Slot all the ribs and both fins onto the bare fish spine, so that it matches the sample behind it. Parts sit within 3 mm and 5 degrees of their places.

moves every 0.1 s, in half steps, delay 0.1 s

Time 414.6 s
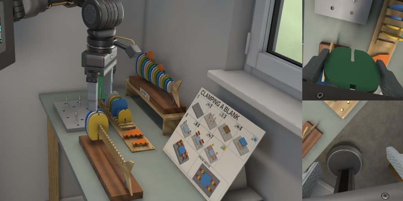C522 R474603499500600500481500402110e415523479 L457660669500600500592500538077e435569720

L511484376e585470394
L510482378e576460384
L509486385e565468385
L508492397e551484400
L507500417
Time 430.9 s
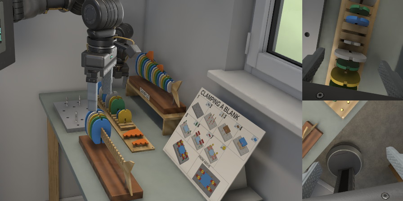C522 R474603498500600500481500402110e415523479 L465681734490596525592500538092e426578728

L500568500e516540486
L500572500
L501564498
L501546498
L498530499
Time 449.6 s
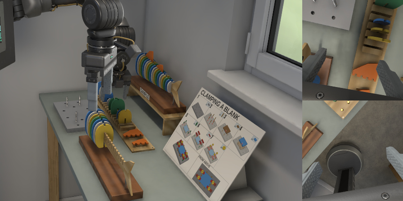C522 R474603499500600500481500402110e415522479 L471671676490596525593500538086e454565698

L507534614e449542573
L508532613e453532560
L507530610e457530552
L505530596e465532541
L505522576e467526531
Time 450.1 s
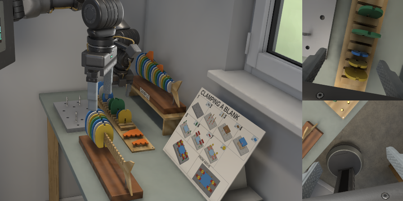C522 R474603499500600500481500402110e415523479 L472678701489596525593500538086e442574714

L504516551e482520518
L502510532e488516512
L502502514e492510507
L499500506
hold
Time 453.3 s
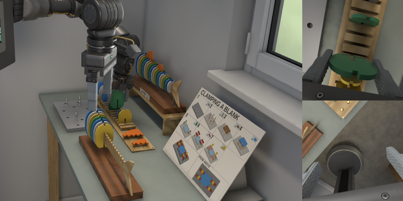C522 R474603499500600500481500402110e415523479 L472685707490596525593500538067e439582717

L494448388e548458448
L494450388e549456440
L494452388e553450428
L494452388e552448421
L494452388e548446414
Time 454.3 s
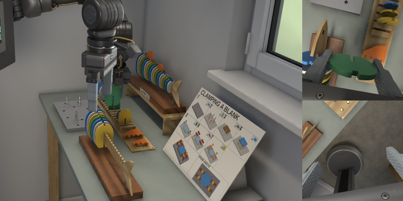C522 R474603498500600500481500402110e415523479 L470661653490596525593500538067e461559683

L494452388e513456400
L494454388e507452394
L496460389e504462395
L495472391e503482402
L495504404
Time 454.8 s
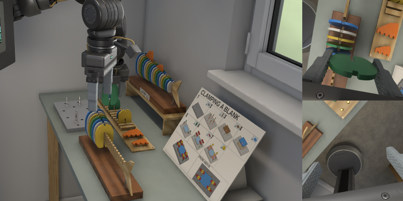C522 R474603498500600500481500402110e415523479 L469649626490596525593500538067e464548658

L495534424
L498558450500500500500
L500562473
L500552491
L499536497
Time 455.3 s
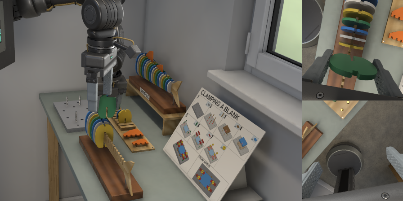C522 R474603498500600500481500402110e415522479 L469657610489596526593500538067e466555641

hold
hold
L500500500
hold
hold
L501512503
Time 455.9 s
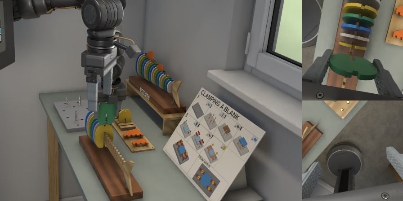C522 R474603498500600500481500402110e415522479 L469662609490596525593500538067e467559640

L501528503
L501552503498500499500
L500568500e505546494
L500576500e503552488
L500574500e504550487
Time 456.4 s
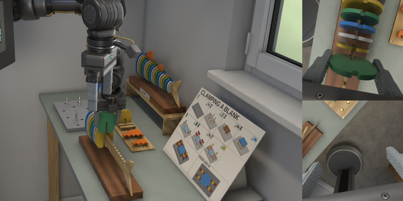C522 R474603498500600500481500402110e415523479 L469672610490596525592500538067e467566640

L500566500
L500554500
L500542500
L500528500e500530500
L500516500
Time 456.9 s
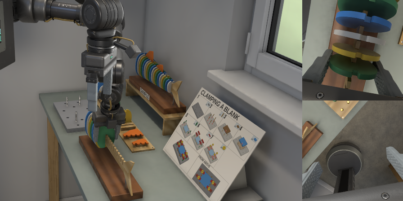C522 R474603498500600500481500402110e415522479 L469686609490596525593500538067e468577637

hold
hold
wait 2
L500500500499500502517
hold
hold
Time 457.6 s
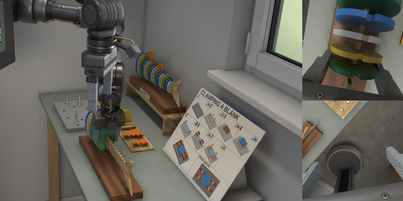C522 R474603498500600500481500402110e415522479 L469687609490596525593500538067e467579637

hold
L500492500
L500478500
L499452502
L499424506
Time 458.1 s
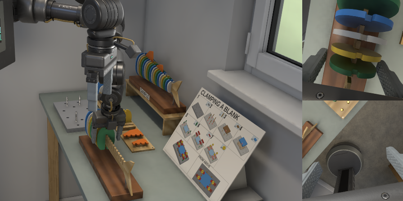C522 R474603498500600500481500402110e415522479 L469686609489596524593501538084e468578637

L498402519
L495394538
L493408565e494424573
L489432590e489436590
L486464611502500501500e487458600
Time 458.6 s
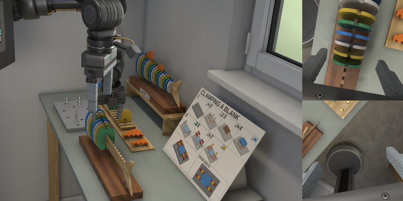C522 R474603498500600500481500402110e415522479 L468666614490597524593500538084e467562648

L486490620
L485510622
L485518622
L484520619
L484520619e465510603
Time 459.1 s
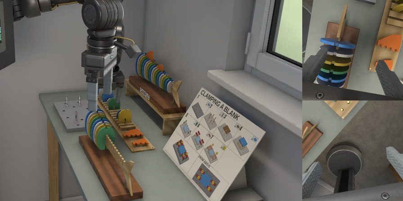C522 R474603498500600500481500402110e415523479 L465662644490596524593500538084e463558674

L486520620e459508598
L486518620
L486520620e442524610
L484520619e435536606
L484520621e430530597
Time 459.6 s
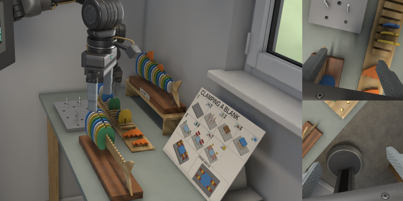C522 R474603498500600500481500402110e415523479 L461666670490596524593500538084e452561700

L484520624e424526592
L486518620e421530584
L486520620e417534580
L484520619e417536571
L486520620e419532561
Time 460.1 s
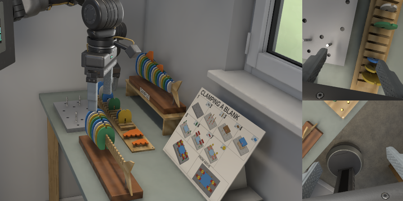C522 R474603498500600500481500402110e415523479 L457671702489596524593501538084e433569722

L485520622e424526552
L486520620e431528542
L486518620503500499500
L486518620
L487518618
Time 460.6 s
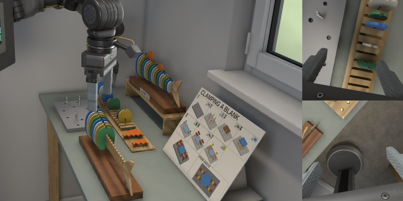C522 R474603499500600500481500402110e415523479 L454676728489596524593501538084e415576734

L486520620
L487520618
L487518618
L490516607
L491514591e507518495
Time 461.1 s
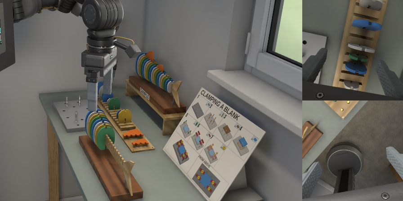C522 R474603499500600500481500402110e415523479 L450681760489596525593501538084e408579737

L495512566
L497508543
L502504523
L500500509
hold
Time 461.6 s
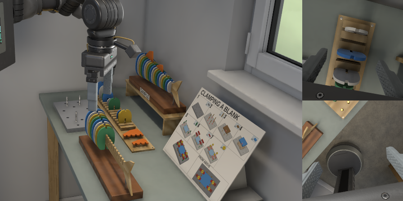C522 R474603499500600500481500402110e415523479 L448684776489596525593500538084e410582736

hold
hold
L500510500
L500524500
L498548499
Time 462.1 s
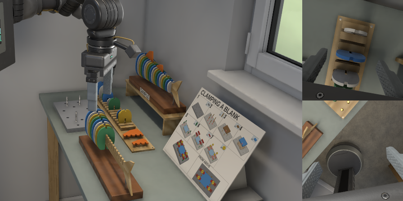C522 R474603498500600500481500402110e415523479 L448684776490596525593500538084e410582736

L500562500
L498566499499500502500
L501558498
L501542498500500500500
L500526500
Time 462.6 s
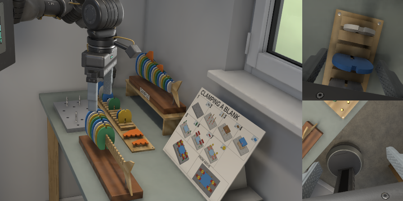C522 R474603499500600500481500402110e415523479 L448699776489596525593501538084e417589732

hold
L498504499
hold
L500500500500500500474
hold
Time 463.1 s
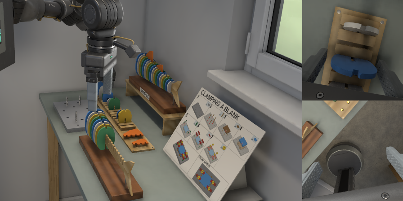C522 R474603498500600500481500402110e415523479 L448701776489596525593501538084e419592731

hold
hold
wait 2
L501492498500500500493
L501478498500500500504
L499454497
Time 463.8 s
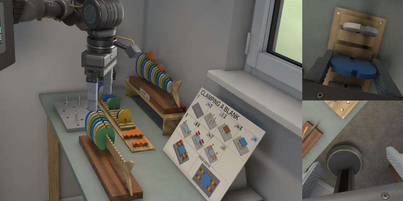C522 R474603499500600500481500402110e415523479 L448701776489596525593501538064e418592731

L500426491
L503406475
L506402452
L509414427
L511432405
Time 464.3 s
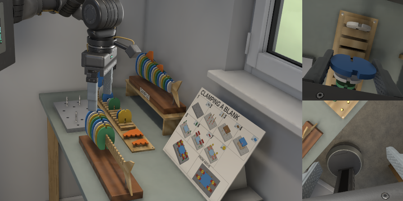C522 R474603499500600500481500402110e415523479 L449684771490596525593500538064e409582736

L512452393
L514468384
L515476383
L516480379
L515482378e549488482
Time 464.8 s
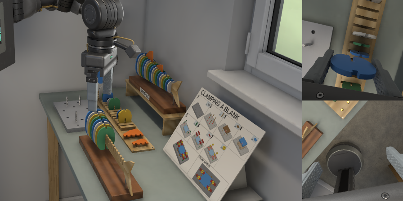C522 R474603498500600500481500402110e415523479 L452672746490596526593500538064e407579738

L515484378e557488474
L515482378e566482470
Re500500500 L515484378e572476462
L513482377e579470452
L513482377e583468444
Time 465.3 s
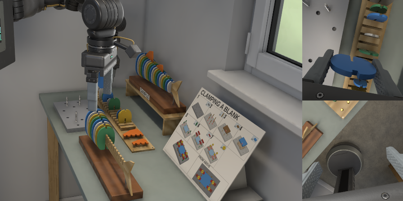C522 R474603498500600500481500402110e415522479 L455668721489596525593500538064e420575731

L515482378e590454430
L514482380500500500500e590452419
L514480380e583460416
L513482377e580462408
L514482380e575466401
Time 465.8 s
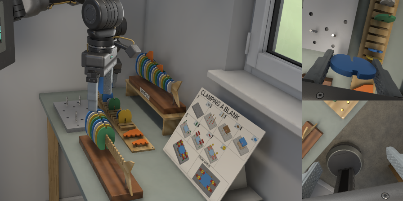C522 R474603498500600500481500402110e415523479 L459663689490596526593500538064e441565715

L516480381e568470402
L514482380e560470394
L514482380e554466388
L514482380e547474385
L513480382e537484396
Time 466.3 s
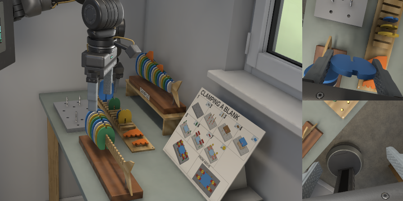C522 R474603499500600500481500402110e415523479 L463659660490596526593500538064e457557689

L513482382e531488395
L515482383
L516482381e517480386
L514482380e509474380
L515490383e504482382
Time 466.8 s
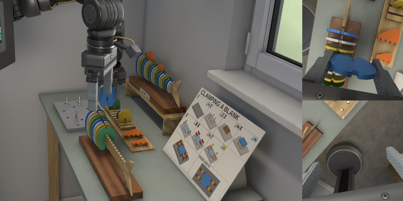C522 R474603499500600500481500402110e415522479 L467654631489596526593500538064e465554663

L515504387
L511524403
L509542431
L505548462
L503540486
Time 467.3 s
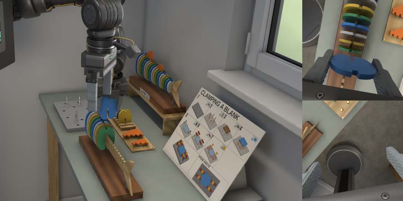C522 R474603498500600500481500402110e415522479 L470657606489596526593500538064e466556638

L501522498
L499510502
hold
hold
hold
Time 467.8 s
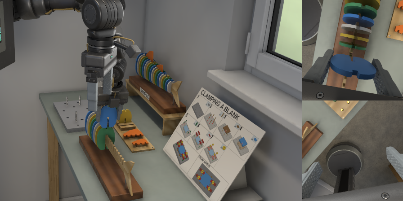C522 R474603498500600500481500402110e415522479 L470663605489596525593500538064e466560636

L500512500
L502528501
L499552502
L499566502e504542491
L499574502
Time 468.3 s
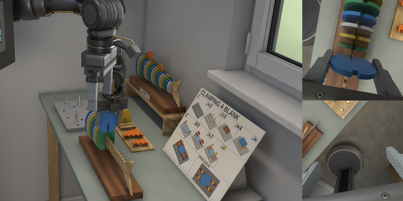C522 R474603498500600500481500402110e415522479 L470668605489596526593500538064e467564635

L502570501
L500562500
L500552500
L500538500
L500526500
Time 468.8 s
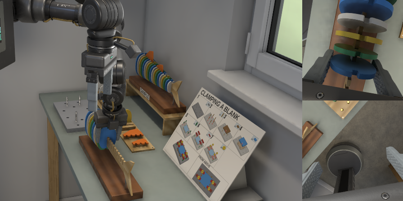C522 R474603498500600500481500402110e415522479 L470685605489596526593500538064e467576632

L500514500
hold
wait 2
L500500500500500500517
hold
hold
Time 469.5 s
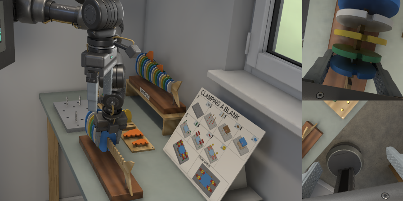C522 R474603498500600500481500402110e415522479 L471687605490596526593500538064e467579631

hold
hold
hold
L497492501
L497478501
L499452502
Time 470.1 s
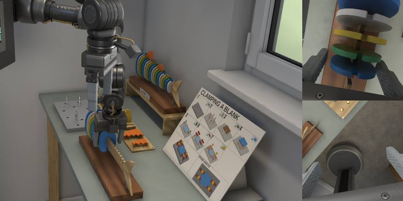C522 R474603498500600500481500402110e415522479 L471687605490596526593500538081e467579631

L501422507e505432522
L499400520
L496392540
L491408569
L489436595
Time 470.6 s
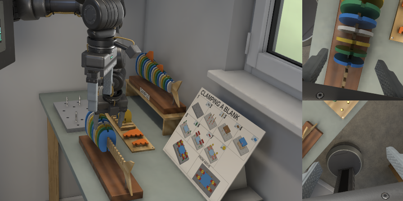C522 R474603498500600500481500402110e415522479 L470669608490596525593500538081e467564638

L488470616e493464610
L487496623e490480608
L487512623
L486520624
L487522623
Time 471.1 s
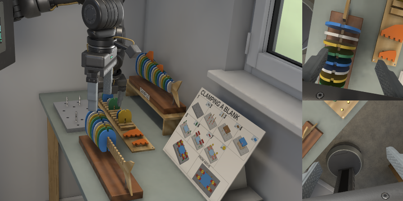C522 R474603499500600500481500402110e415523479 L467661634490596525593500538081e465556663

L487522623
L486522624e461528621
L486522624e455528616
L486522624
L487522623e441524603
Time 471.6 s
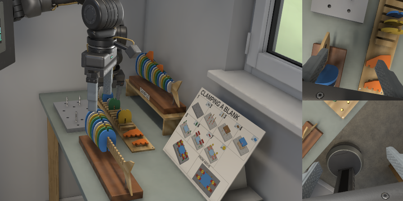C522 R474603498500600500481500402110e415523479 L464666661489596525593500538081e457561691

L487520623e431532605
L487520623e428530598
L485520622e427530587
L485522622e423530580
L487522623e423530572
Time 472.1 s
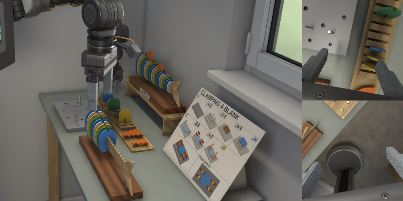C522 R474603498500600500481500402110e415522479 L461672694489596525593500538081e441568715

L487522623e422532564
L487522623e426528555
Re500502500 L485522622e428532547
L487520623e435524537
L486522624e444526528
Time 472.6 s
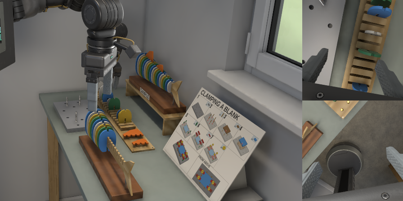C522 R474603498500600500481500402110e415523479 L457677724489596525593501538081e422575730

L487522623
L489520619
L491518609
L492516594
L495512571
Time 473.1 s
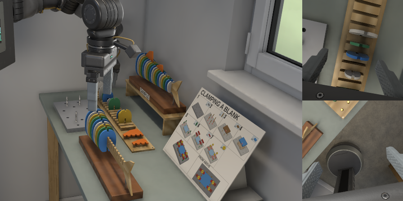C522 R474603499500600500481500402110e415523479 L454682753489596525593501538081e413580735

L498508546
L499504526
hold
hold
hold
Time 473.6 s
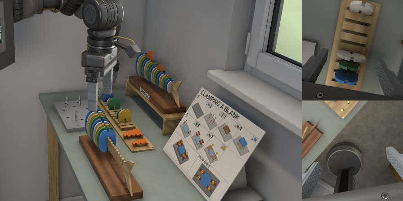C522 R474603499500600500481500402110e415523479 L453684764489596525593500538081e413581735

L500510500
L500524500
L501546498e519526489
L501560498e525536485
L501564498501500503500
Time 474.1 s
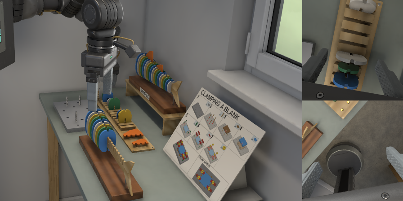C522 R474603498500600500481500402110e415523479 L453690764489596526593500538081e414583734

L500556500
L501540498500500500500
L498526499
hold
L498504499
